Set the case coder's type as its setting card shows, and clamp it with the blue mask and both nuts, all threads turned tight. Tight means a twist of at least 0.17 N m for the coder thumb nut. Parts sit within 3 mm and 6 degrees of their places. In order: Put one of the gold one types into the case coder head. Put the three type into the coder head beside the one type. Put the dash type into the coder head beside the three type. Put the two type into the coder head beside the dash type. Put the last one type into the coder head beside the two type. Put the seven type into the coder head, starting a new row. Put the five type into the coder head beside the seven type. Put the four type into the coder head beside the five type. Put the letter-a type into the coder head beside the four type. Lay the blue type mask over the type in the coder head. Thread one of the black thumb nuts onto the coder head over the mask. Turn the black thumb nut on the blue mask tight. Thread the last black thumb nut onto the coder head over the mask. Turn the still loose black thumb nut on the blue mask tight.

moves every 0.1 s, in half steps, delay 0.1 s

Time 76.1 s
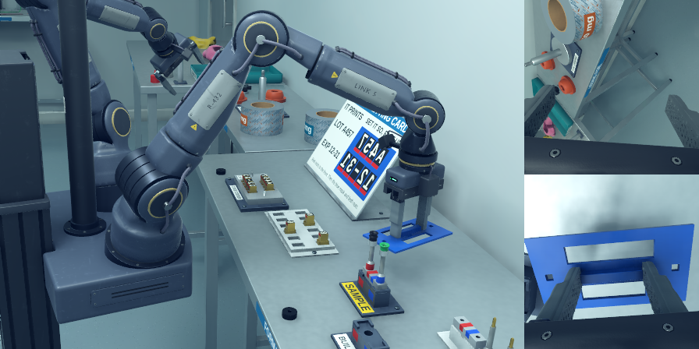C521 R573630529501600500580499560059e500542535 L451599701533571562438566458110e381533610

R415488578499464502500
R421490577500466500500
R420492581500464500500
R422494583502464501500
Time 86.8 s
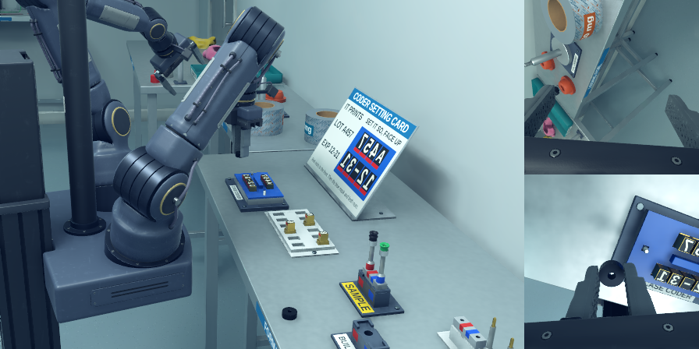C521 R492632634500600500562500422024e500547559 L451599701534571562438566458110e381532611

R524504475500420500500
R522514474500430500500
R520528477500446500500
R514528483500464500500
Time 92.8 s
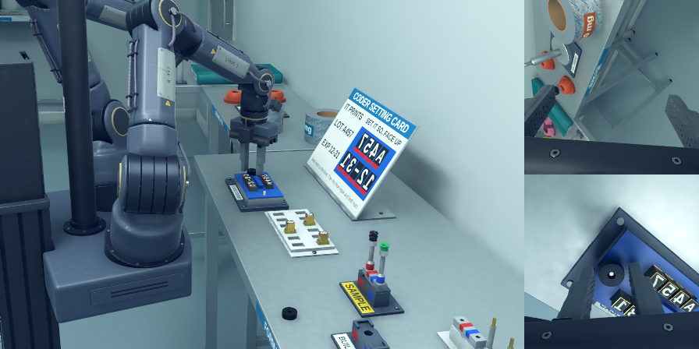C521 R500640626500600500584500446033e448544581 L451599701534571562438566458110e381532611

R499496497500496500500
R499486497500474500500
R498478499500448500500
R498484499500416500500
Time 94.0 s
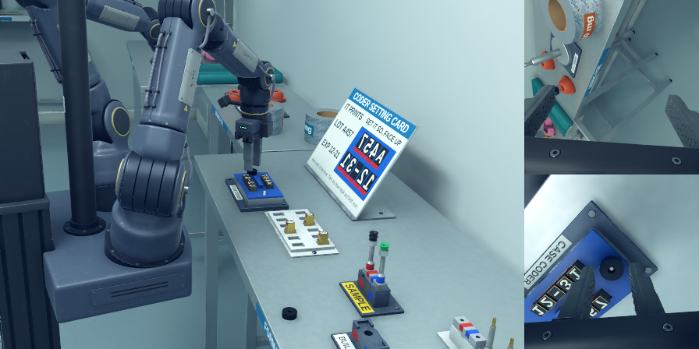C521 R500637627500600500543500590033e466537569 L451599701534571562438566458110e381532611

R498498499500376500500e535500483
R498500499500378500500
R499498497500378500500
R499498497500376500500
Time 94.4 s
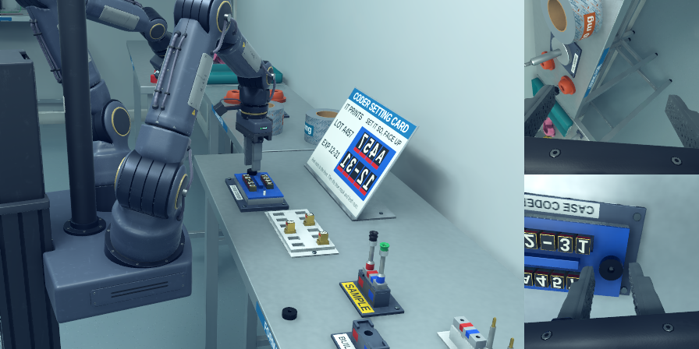C521 R500637627500600500446500584033e474537565 L451599701534571562438566458110e381532611

R499498497500376500500
R498500499500374500500
R499500497500376500500
R499498497500378500500
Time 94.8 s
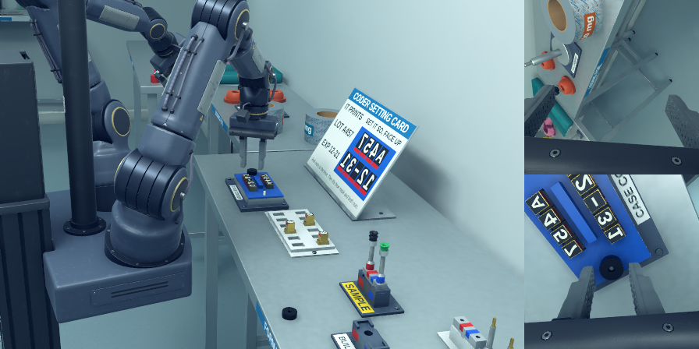C521 R500637627500600500401500510033e482538561 L451599701534571562438566458110e381532611

R499498497500376500500
R498500499500378500500
R498500499500376500500
R499498497500374500500e528512490
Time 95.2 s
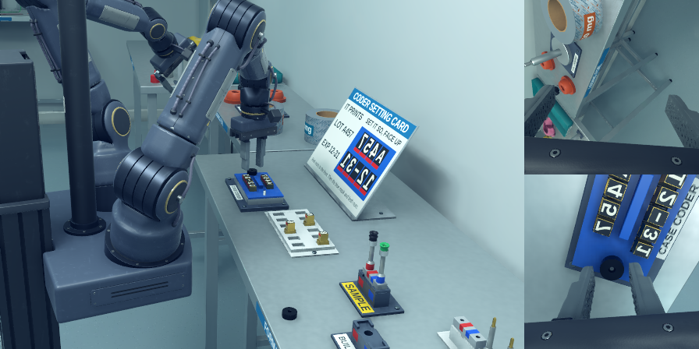C521 R500637627500600500422500438033e490541558 L451599701534571562438566458110e381532611

R499498497501376498500
R497500498501376498500
R497500498500376500500
R499498497500376500500
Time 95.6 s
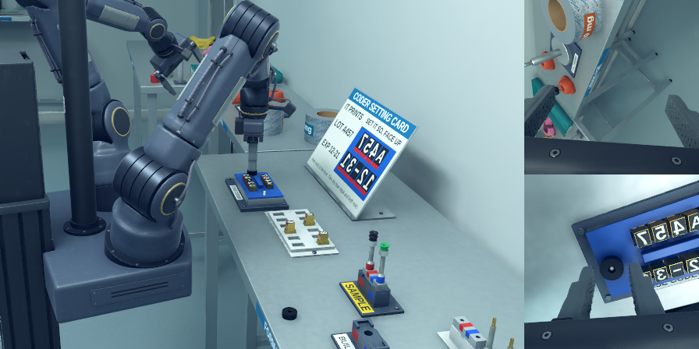C521 R500637627500600500512500401033e496543556 L451599701534571562438566458110e381532611

R501498498500374500500
R499502497500374500500
R498506499500380500500
R498510499501402498500
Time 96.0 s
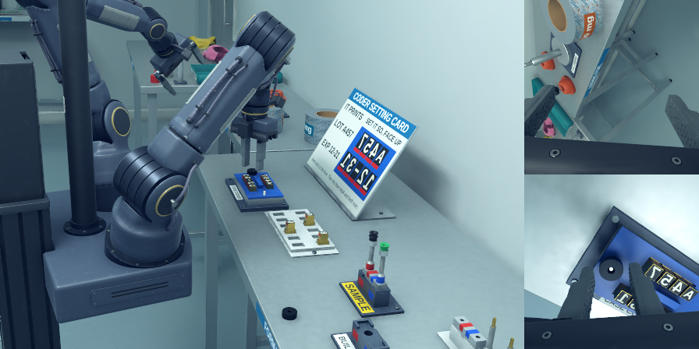C521 R500638626500600500585500448033e504548554 L451599701534571562438566458110e381532611

R498512499501428498500
R497510498500460500500
R499506497500486500480
R499502497500498500500
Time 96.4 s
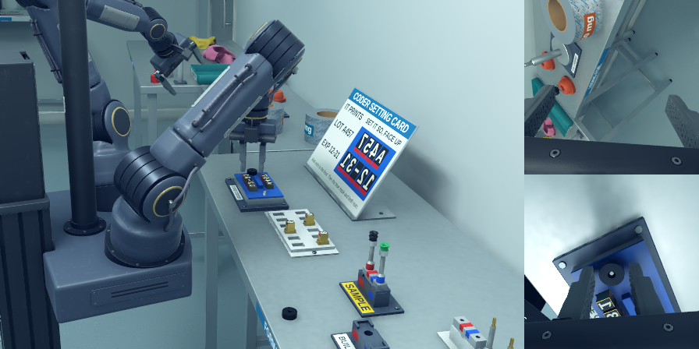C521 R500640627500600500599500489033e508552554 L451599701534571562438566458110e381532611

hold
hold
hold
hold
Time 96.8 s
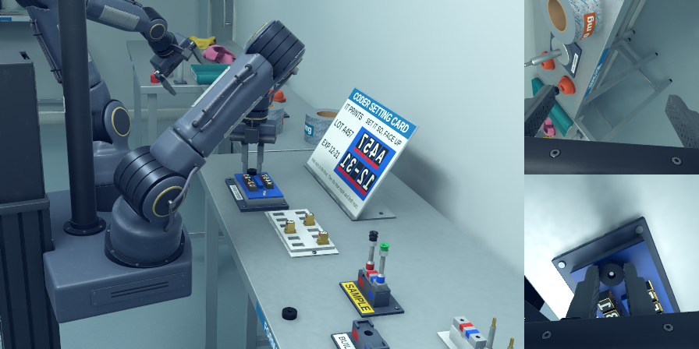C521 R500640626500600500599500489023e508552554 L451599701534571562438566458110e381532611

R498498499500508500500
R498498499500550500500
R498498499500596500500
R498498499500620500500
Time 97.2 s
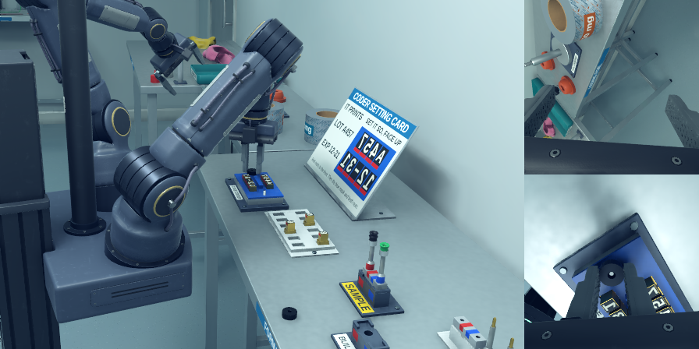C521 R500640626500600500594500466023e507551555 L451599701534571562438566458110e381532611

R498498499500624500500
R498498499500626500500
R499498497501624498500
R499498497501624498500
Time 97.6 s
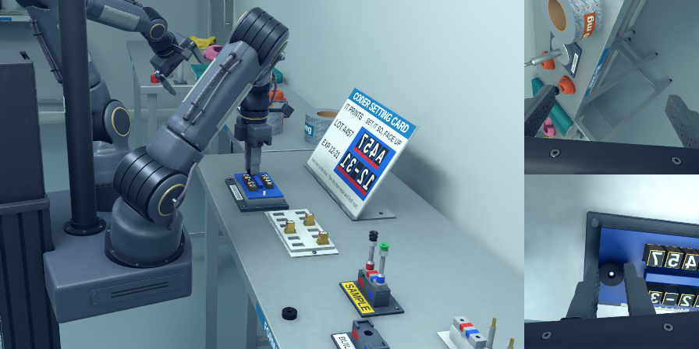C521 R500640627500600500532500405023e501547557 L451599701533571562438566458110e381532611

R499498497500622500500
R499498497500626500500
R499498497500624500500
R499498497500624500500
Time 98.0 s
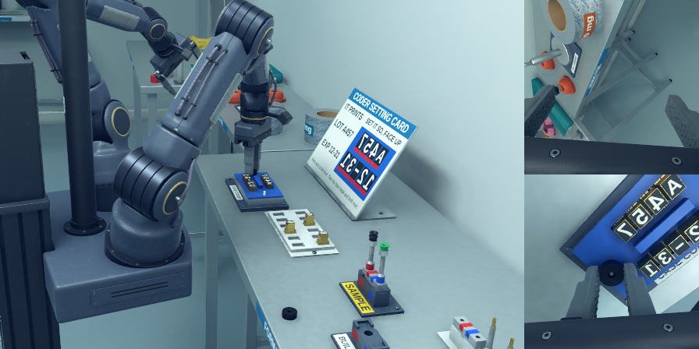C521 R500640627500600500447500415023e494543559 L451599701533571562438566458110e381532611

R499498497500626500500e458484516
R499498497500628500500
R499498497500624500500
R499498497500622500500
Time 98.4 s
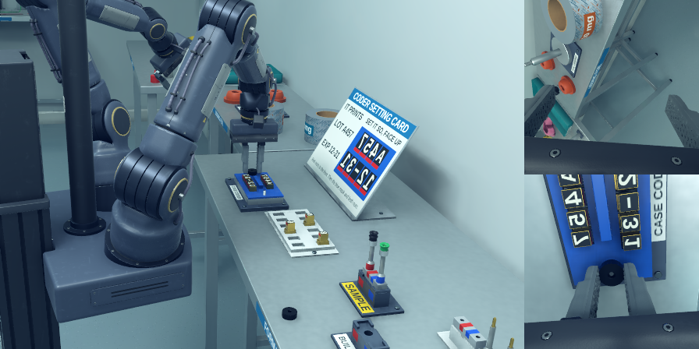C521 R500640627500600500401500489023e486540562 L451599701534571562438566458110e381532611

R499498497500626500500
R499498497500622500500
R499498497500624500500
R499500497500624500500
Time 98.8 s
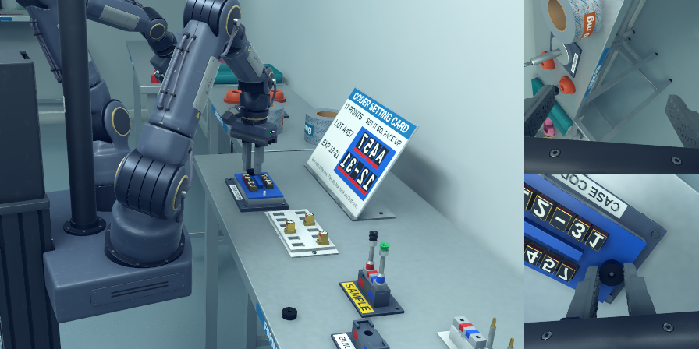C521 R500640627500600500430500571023e478538565 L451599701534571562438566458110e381532611

R499500497500622500500
R499500497500624500500
R499500497500624500500e450504525
R498500499500622500500
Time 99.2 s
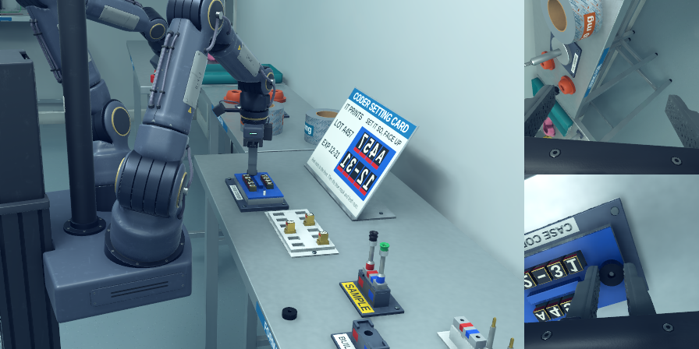C521 R500640627500600500512500599023e470538569 L451599701534571562438566458110e381532611

R498500499500622500500
R498500499500626500500
R498500499500624500500
R498500499500626500500
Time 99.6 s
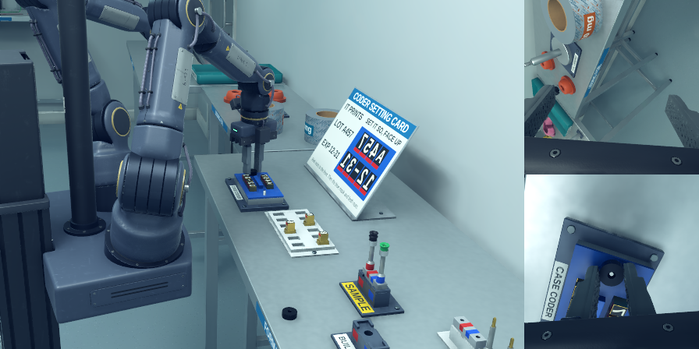C521 R500640626500600500578500563023e460539574 L451599701534571562438566458110e381533611

R498500499500624500500
R498500499500622500500
R498500499500616500500
R498500499500576500500
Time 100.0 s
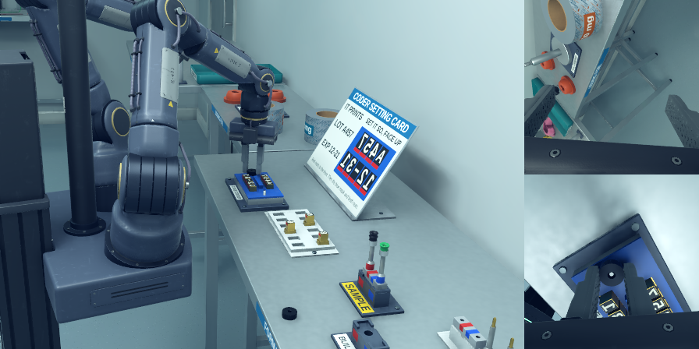C521 R500640626500600500595500468023e451543579 L451599701534571562438566458110e381533611

R499498497500530500500
hold
hold
R498498499500500500510
hold
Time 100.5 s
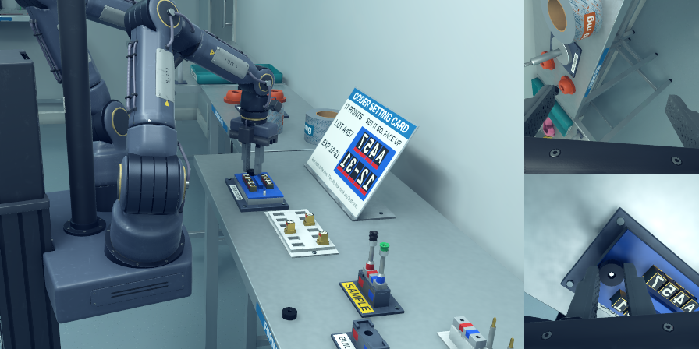C521 R500640626500600500585500447023e447545582 L451599701534571562438566458110e381533611

hold
R499500497
R501498496500496500500
R501488496500474500500
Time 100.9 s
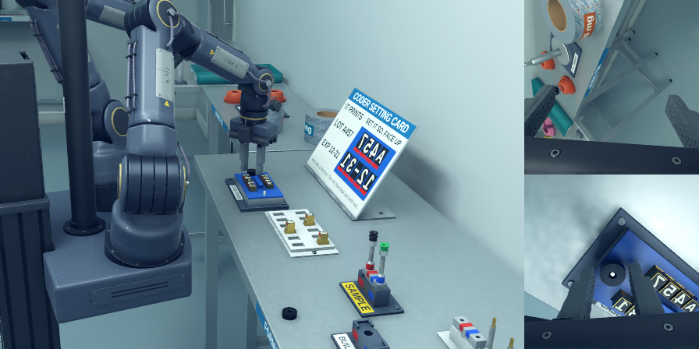C521 R499640627500600500585500447033e447545582 L451599701534571562438566458110e381533611

R499480497500448500500
R501482498501416498500
R499492497501390498500
R499498497500378500500
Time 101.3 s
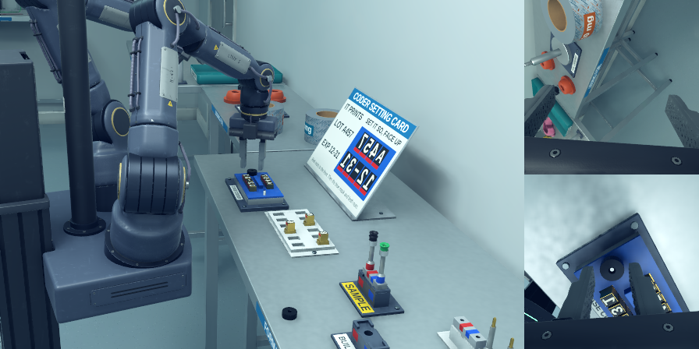C521 R500637627500600501599500490033e450542578 L451599701534571562438566458110e381533611

R499500497500378500500
R501498498500376500500
R499498497500376500500
R498498499500372500500
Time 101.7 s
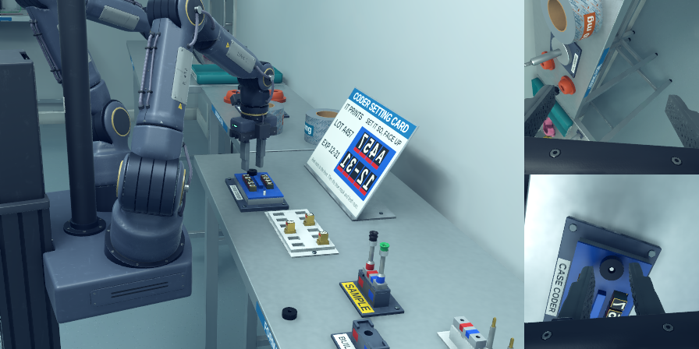C521 R500638627500600500571500570033e460538572 L451599701534571562438566458110e381533611

R499500497500374500500e536494481
R499500497500378500500
R498498499500376500500
R499498497500374500500
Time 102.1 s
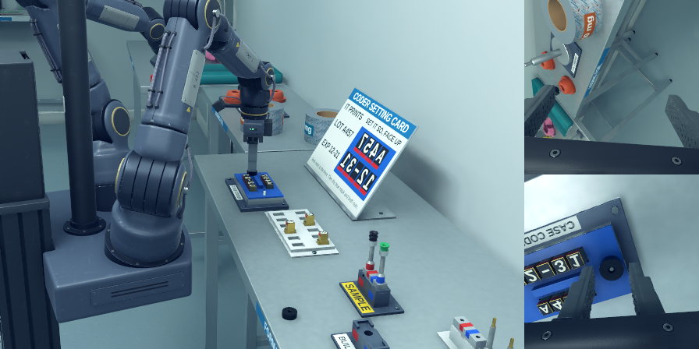C521 R500638627500600500500500600033e468537568 L451599701534571562438567458110e381532611

R499498497500374500500
R499500497500376500500
R498500499500378500500
R498498499500376500500
